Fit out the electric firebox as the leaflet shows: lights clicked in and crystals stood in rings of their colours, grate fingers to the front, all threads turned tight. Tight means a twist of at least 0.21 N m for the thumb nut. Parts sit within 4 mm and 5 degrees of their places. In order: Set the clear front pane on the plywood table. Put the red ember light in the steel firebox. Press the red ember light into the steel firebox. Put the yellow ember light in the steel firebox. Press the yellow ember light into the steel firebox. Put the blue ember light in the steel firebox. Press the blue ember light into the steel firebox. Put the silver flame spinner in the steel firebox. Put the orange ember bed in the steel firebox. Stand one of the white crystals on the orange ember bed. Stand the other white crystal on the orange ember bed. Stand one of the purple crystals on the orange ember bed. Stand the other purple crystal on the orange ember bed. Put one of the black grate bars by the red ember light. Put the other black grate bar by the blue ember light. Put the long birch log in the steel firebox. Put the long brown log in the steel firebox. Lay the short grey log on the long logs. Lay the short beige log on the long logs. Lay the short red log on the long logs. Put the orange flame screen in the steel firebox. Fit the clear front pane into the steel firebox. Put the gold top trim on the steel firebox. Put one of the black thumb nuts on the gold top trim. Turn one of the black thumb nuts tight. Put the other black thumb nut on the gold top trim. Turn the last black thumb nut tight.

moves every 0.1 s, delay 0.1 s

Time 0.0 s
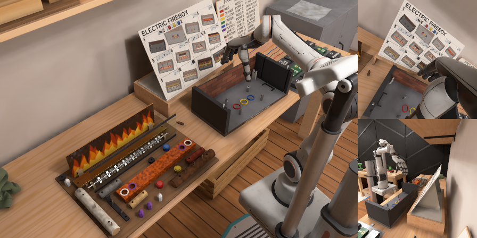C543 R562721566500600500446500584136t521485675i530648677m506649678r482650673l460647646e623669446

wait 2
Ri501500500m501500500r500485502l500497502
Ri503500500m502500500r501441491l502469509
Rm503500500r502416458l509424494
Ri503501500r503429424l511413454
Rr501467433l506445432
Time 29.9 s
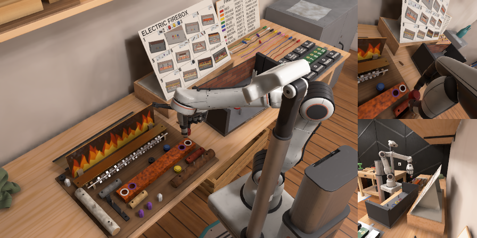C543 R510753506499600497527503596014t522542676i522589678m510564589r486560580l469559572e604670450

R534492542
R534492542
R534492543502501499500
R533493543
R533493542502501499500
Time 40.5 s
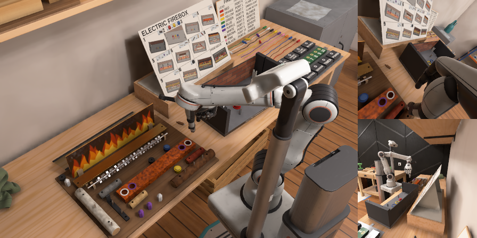C543 R515751508501600502540498591025t521534677i521598678m509562605r486557594l470555584e605671449

R471522464498501501500
R475531468
R480539474
R485544481498500501500
R491545488
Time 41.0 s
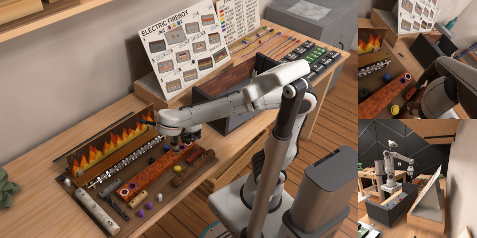C543 R500765489501600501542499591025t521534677i521598678m509562605r486557594l470555584e588668455

R496540494
R499532498
R501521500
R501509500
hold
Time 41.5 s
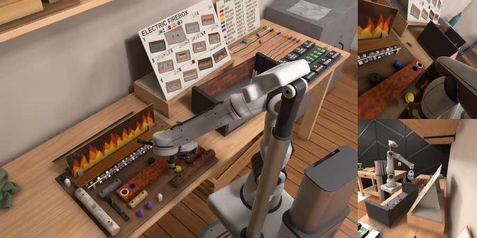C543 R498784485501600500542500591025t521534677i521598678m509562605r486557594l470555584e577668454

hold
hold
hold
hold
R501500502
hold
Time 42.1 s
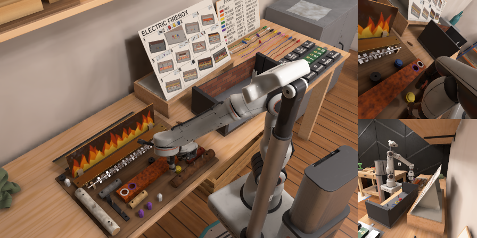C543 R497785485500600500542500591025t521534677i521598678m509562605r486557594l470555584e577668454

hold
hold
R502503500t500502500
R502507500t501508499i501494499m500500498r500501499l500500499
R502509500500500501500t500502500i500499500m499500500r500501500l501500500
R502509500t500505499i500495499m500500499r500500499
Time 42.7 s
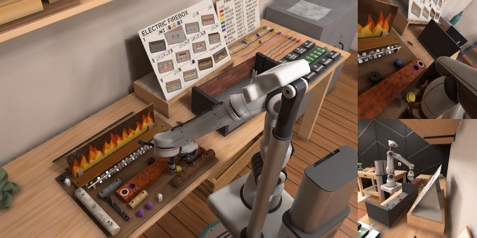C543 R498786485500600500542500591022t521537677i522597678m509562605r486557594l470555584e577668454

R501509500t499497501i499501501m500500501r500500501l500500501
R501509501t500498500
R501509501
R501508500
Rt500499500
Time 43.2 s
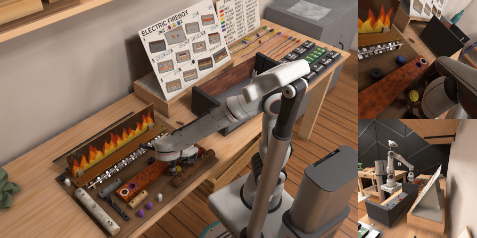C543 R498792485499600500542501591021t521537676i521597678m509562605r486557594l469555585e574668454

R501501500
hold
hold
R501499501t500502500i500496500
Rt500505500i500494500
Ri500494500
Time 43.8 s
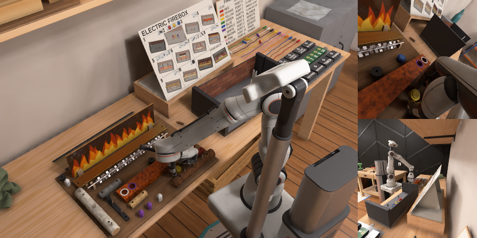C543 R498793485499600500542501591020t521537676i521595678m509562605r486557594l469555585e573669454

Rt500504500i500493500
Rt500504500i501493500
Rt500502500i500496499r500500499l501500499
Rt501507498i501493497m500500497r500500497l501500497
Rt501511497i501489496m500499495r500500496l501501496
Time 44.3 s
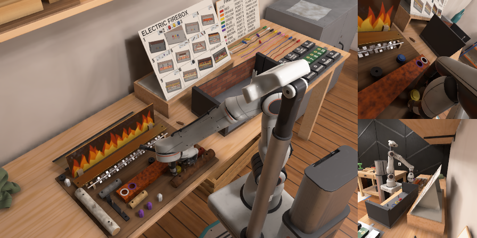C543 R498793485499600500542501591014t521540677i522590679m509562605r486557594l470555584e573669454

R501499500t501512497m500500495r500500496l501501496
R501493500t501512497m500500495r500500496l501501496
R500485501i502489497m500500496r500500496l501501497
R501478501m500500496r500501496l500501497
R502472501m500500496r500501496l500501497
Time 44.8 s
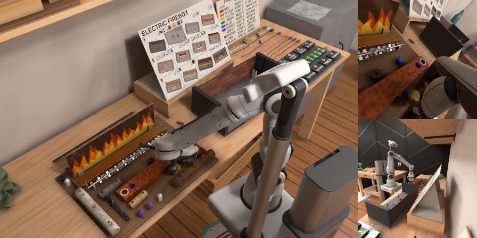C543 R498789485499600500542501591013t521541676i522589678m509562598r486557587l470557578e575668454

R502461502500499500500m500500496r500501496l500501497
R502452506500498500500m500500496r500501496l500501497
R504449512500497499500m500500496r500501496l500501497
R507452520500494499500
R510458530500491500500m500501497r499502498l500501498
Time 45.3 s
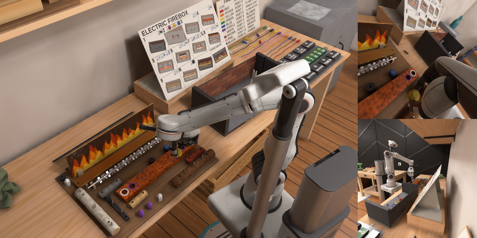C543 R499765489499600499538501593013t521541676i522589678m509562591r486558581l469559573e588668455

R513466538501489500500
R516477545501487499500
R517487550501485499500
R519493552502484500500
R521495551502485501500
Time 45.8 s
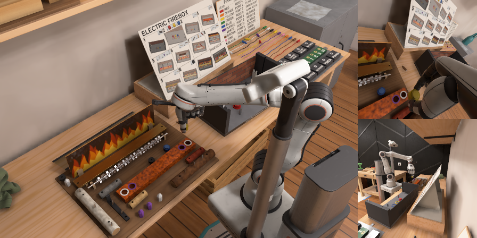C543 R506752512500600497514502599014t521541676i522589678m509563589r486560580l469560572e603670449

R524495551502487501500
R525495549503488501500
R528496549503489500500
R530496548503490500500
R531495547503491501500
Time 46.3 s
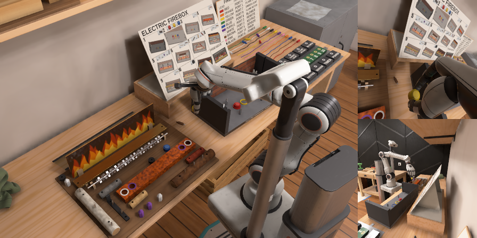C543 R519750539501600497489503599014t521541676i522589678m509563589r485560580l469560572e603672438

R533495545503492501500
R535496544502492500500
R537495544502493500500
R538496543502494500500
R539496541502495500500
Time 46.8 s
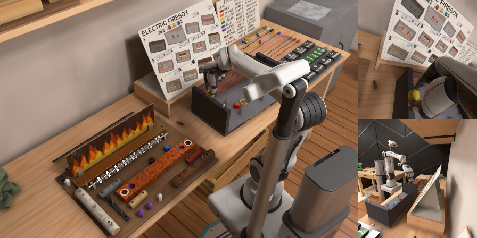C543 R537748563500600498473502596014t521541676i522589678m509563589r485560580l469560572e591670438

R541496539502496500500
R543496536502497499500
R545496533502498499500
R547496532501498500500
R547499528
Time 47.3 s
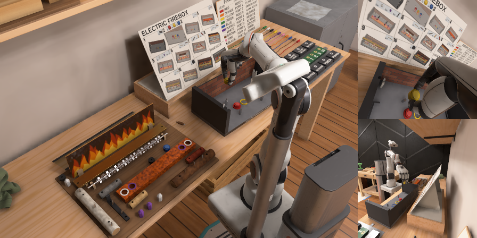C543 R560745583500600499466501594014t521541676i522589678m509563589r485560580l469560572e584668451

R548505526
R543517523
R537531519
R526544513
R516550508
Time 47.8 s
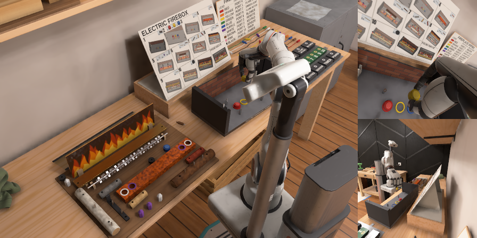C543 R582755596499600498465501594014t521541676i522589678m509563589r485560580l469560572e585669466

R508552503
R503550500
R500541499
R499531498
R499525498
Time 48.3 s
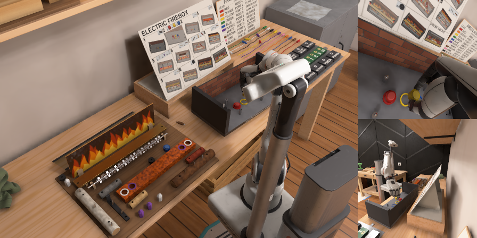C543 R585780598500600498465501594014t521541676i522589678m509563589r485560580l469560572e587671477

R499521498
R499512499
hold
R500499499
hold
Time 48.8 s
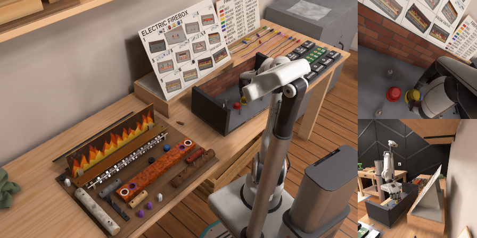C543 R585787597500600499466501594014t521541676i522589678m509563589r485560580l469560572e588672480

Rt502512497i501490497m500501500r500501499
R500500500
R499501500499500500500
R499502500498500500500
R499502500498500500500
R499503500
